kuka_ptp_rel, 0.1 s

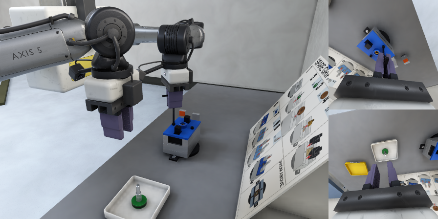R joints 92 67 -81 111 95 -101 44, 463 -367 185, 0 0 -100, -1 100 0, 22. L joints 91 0 -86 85 91 -94 122, 477 -115 144, 0 1 -100, -61 79 0, 5. Torso joints 277. Base. Camera 701 -684 390, -38 83 -40, 91 40 -2

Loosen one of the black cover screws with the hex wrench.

R: PTP_REL {A1 0.09, A2 -0.03, A3 0.04, A4 -0.03, A5 0.07, A6 -0.10, A7 0.01}
L: PTP_REL {A1 0.09, A2 0.07, A3 0.20, A4 0.06, A5 0.12, A6 -0.19, A7 9.05}
L: GRIP(0.0)
SET_torso({t1 -0.9})
